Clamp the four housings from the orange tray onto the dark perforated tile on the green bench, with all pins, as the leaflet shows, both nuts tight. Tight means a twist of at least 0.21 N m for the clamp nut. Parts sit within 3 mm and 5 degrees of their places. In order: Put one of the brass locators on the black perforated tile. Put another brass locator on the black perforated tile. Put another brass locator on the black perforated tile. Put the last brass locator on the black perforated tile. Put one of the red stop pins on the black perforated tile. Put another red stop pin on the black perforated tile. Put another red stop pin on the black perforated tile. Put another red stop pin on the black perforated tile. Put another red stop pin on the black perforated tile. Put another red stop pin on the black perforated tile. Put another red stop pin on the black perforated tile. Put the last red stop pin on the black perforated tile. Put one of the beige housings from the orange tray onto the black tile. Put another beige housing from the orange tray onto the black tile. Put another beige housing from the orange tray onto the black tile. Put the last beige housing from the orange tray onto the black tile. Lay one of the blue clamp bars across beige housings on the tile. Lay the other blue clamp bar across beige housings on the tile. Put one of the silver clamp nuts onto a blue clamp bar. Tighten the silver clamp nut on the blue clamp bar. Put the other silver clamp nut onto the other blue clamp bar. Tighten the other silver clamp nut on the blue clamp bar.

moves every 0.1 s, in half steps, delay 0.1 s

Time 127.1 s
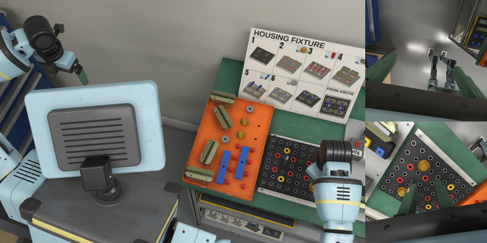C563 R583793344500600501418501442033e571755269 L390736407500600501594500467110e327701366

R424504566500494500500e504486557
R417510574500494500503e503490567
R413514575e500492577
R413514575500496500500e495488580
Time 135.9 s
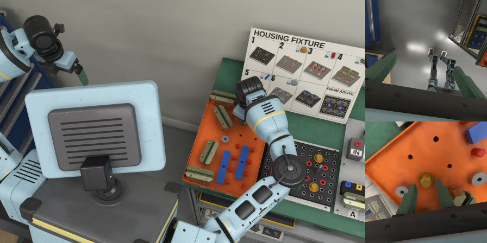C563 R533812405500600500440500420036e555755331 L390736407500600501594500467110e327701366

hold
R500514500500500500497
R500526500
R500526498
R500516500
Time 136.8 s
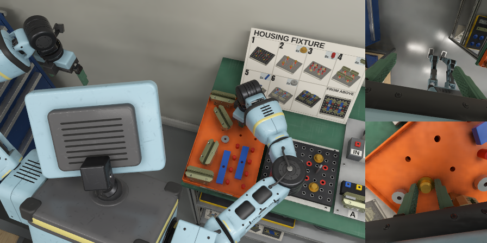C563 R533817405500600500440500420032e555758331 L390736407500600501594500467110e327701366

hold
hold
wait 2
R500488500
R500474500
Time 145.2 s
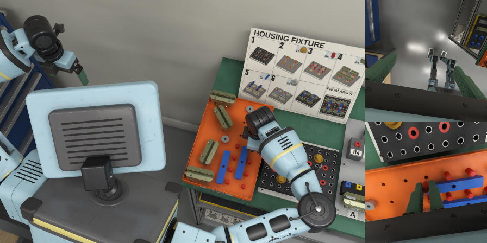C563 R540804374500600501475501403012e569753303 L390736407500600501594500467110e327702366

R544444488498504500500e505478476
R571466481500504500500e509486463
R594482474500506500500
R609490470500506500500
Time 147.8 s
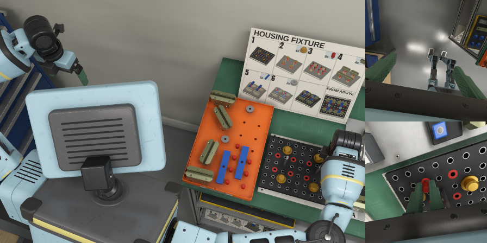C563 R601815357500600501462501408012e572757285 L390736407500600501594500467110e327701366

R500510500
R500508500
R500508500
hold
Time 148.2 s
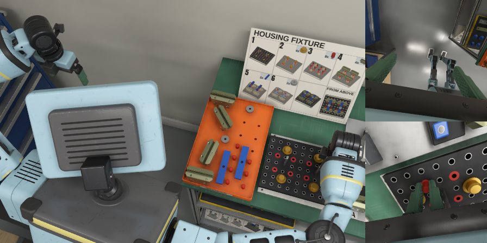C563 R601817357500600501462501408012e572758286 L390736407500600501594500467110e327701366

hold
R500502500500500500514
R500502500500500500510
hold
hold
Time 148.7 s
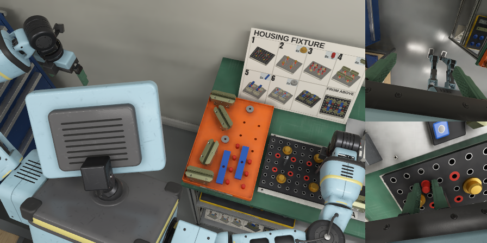C563 R601817357500600501462501408022e572758286 L390736407500600501594500467110e327701366

R500496498
R500482498
R500462500
R500434502
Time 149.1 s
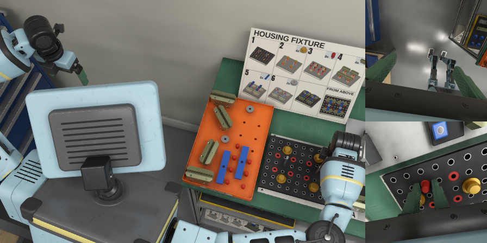C563 R601814357500600501462501408022e572757285 L390736407500600501594500467110e327701366

R498412502e499472504
R488408502e499468504
R471418502
R445450505
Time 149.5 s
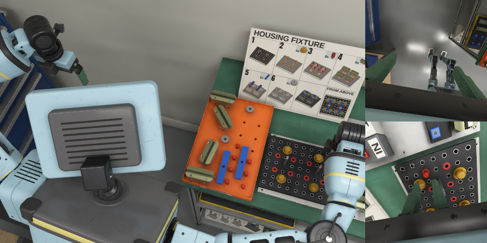C563 R599796357500600501462501408022e572752286 L390736407500600501594500467110e327701366

R420480507
R400502509
R389514511
R386520511498498500500
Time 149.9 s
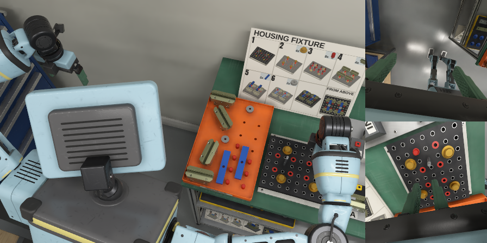C563 R581792359500600501462501408022e572752284 L390736407500600501594500467110e327701366

R384520511e500498512
R384520511e499496520
R383520512e498496530
R391526512e497498536
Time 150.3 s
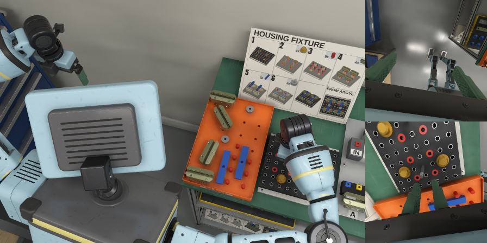C563 R555796361501600500463501407022e571752288 L390736407500600501594500467110e327701366

R406530509500498502500
R428548506
R453560504
R476552501
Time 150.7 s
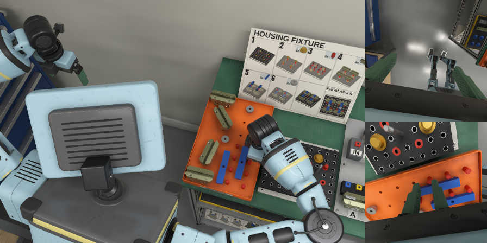C563 R537805363501600500463500407022e571754295 L390736407500600501594500467110e327701366

R492534501
R498518500
R500506500
hold
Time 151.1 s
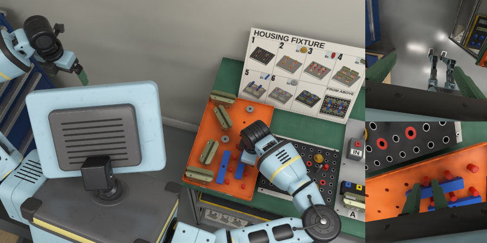C563 R535811363501600500463500407022e571755295 L390736407500600501594500467110e327701366

hold
R502516500500500502497
R502532500
R502532500
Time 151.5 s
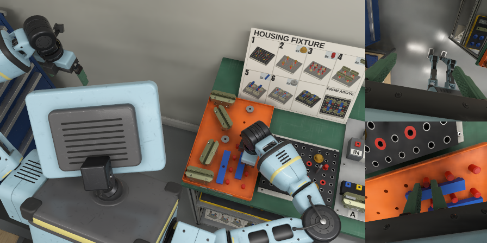C563 R535815363500600500463500407019e571757295 L390736407500600501594500467110e327702366

R500520500
hold
hold
R500500500
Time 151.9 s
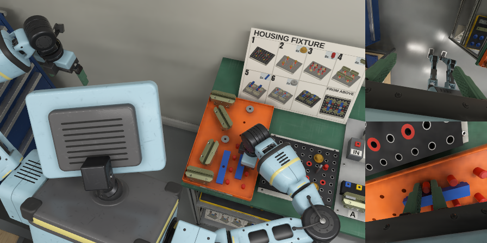C563 R535817363500600500463500407019e571758295 L390736407500600501594500467110e327702366

R500500500500500500481
hold
hold
hold
hold
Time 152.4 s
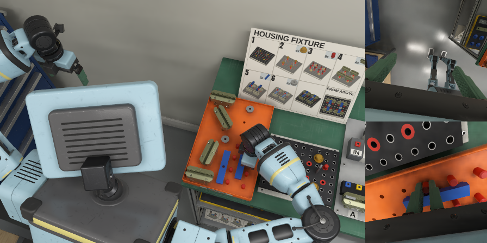C563 R535818363500600500463500407012e571758295 L390736407500600501594500467110e327702366

hold
R500488500
R500472500
R500456500e500482498
R502446498e501478496
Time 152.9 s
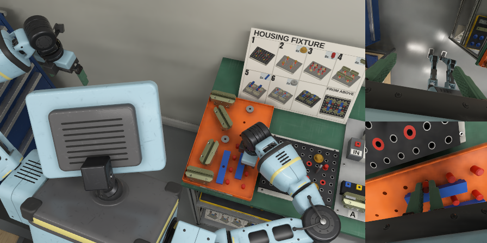C563 R535812363500600500463500407012e571756295 L390736407500600501594500467110e327702366

R508436497e501478492
R521434495500498500500e502478486
R546450486500496500500e504486470
R572470477500496500500e506496454
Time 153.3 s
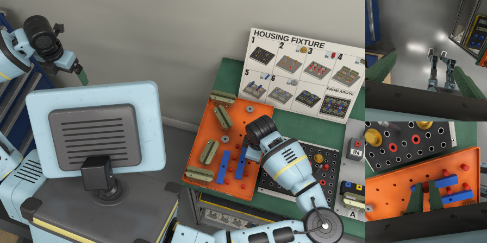C563 R541799362500600500465500406012e571751291 L390736407500600501594500467110e327702366

R593482470500494500500
R608488466500492498500
R616490463500492498500
R616488463500494498500
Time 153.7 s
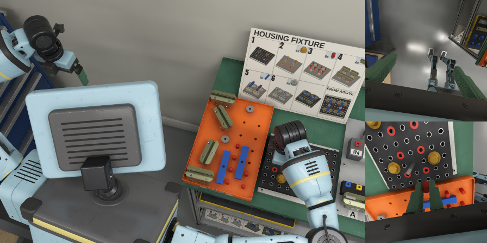C563 R563796354499600501470500405012e572753279 L390736407500600501594500467110e327701366

R614490465498494498500
R611494467498492498500
R606518466500492500500
R595544470500494500500
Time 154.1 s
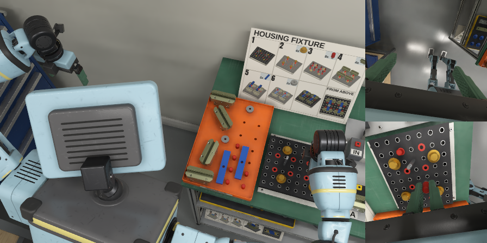C563 R587796346499600500475500403012e572755273 L390736407500600501594500467110e327701366

R565566481500496498500
R534576490
R510562497e503504496
R502540500
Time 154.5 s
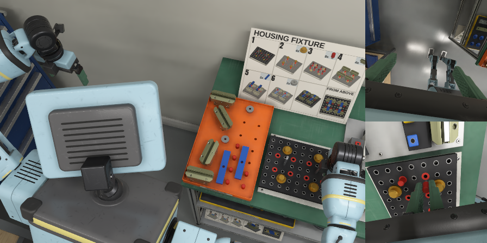C563 R597810343499600500477500403012e572757271 L390736407500600501594500467110e327701366

R500516500
R500506500
hold
hold
R500500500
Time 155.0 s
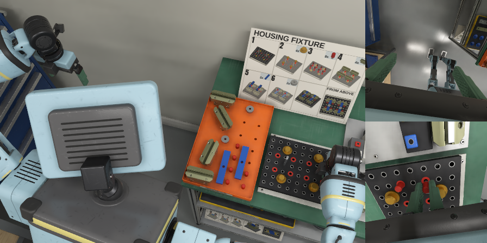C563 R597812343500600500477500403012e572757271 L390736407500600501594500467110e327701366

R500502500
R502504502500500502500
R502506502
R500508500
R498508500
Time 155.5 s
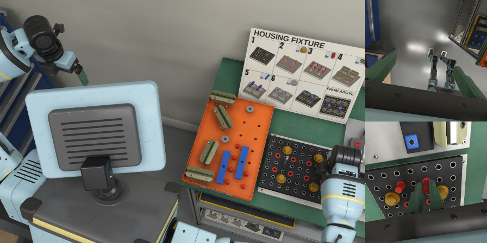C563 R597814344499600500477500403012e572757271 L390736407500600501594500467110e327701366

R500508500
R500510500
R500510502
R500508500
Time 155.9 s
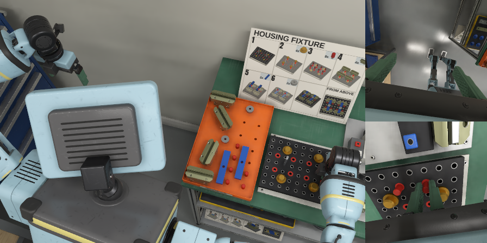C563 R597816344499600500477500403012e572758272 L390736407500600501594500467110e327701366

R500508500
hold
hold
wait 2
R500502500500500500514
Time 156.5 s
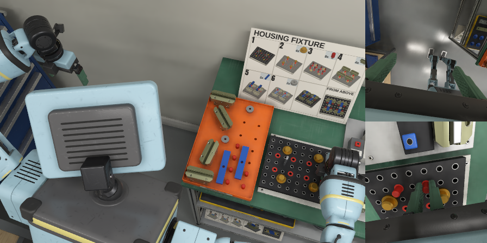C563 R597817344499600500477500403012e572758271 L390736407500600501594500467110e327701366

R500502500500500500510
hold
hold
R500490500
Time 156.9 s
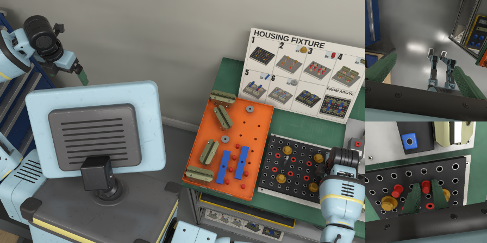C563 R597817344499600500477500403022e572758271 L390736407500600501594500467110e327701366

R500474500
R500448500
R500422502
R494410501
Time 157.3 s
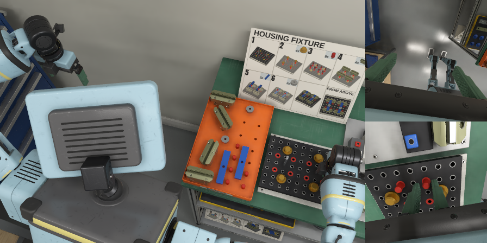C563 R597809344499600500477500403022e572756271 L390736407500600501594500467110e327701366

R484414502
R461436505
R434468509
R414496511
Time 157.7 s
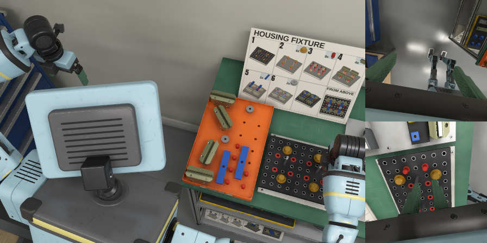C563 R591792345499600501477500403022e572754272 L390736407500600501594500467110e327701366

R400516511e501498494
R393526514500502500500e502498500
R387530515e503500510
R387530513e503502521
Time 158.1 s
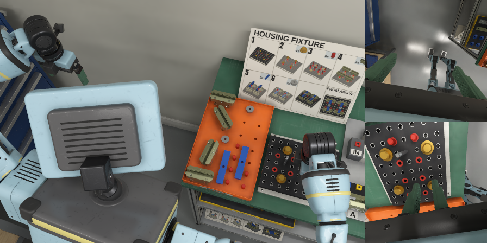C563 R568796347500600500476500403022e572754272 L390736407500600501594500467110e327701366

R387526513e502500531
R389526513e503496539
R397526512e500496544
R414530511e500500542
